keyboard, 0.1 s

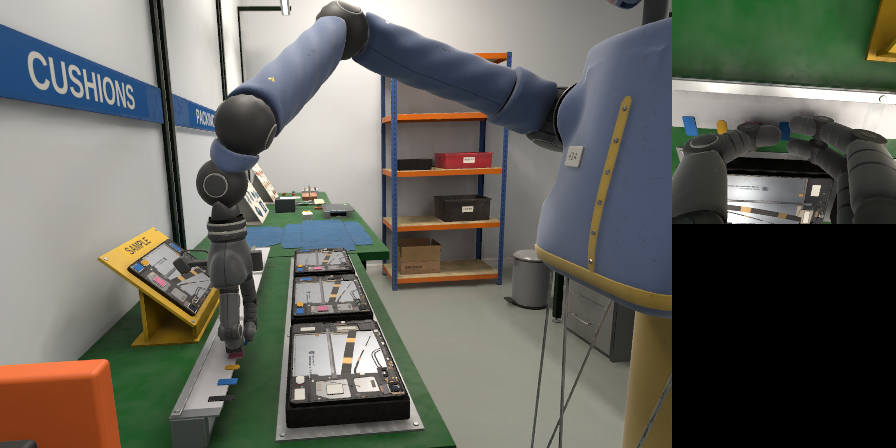R -168 316 654, 3 100 1, -8 0 100, 7, tips 0 -15 158, 15 15 159, -15 15 161. Base. Camera 1163, -1 18 98, 100 3 0

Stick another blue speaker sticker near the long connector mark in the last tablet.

> x1 thumb 0 -1 0 index 0 -1 0
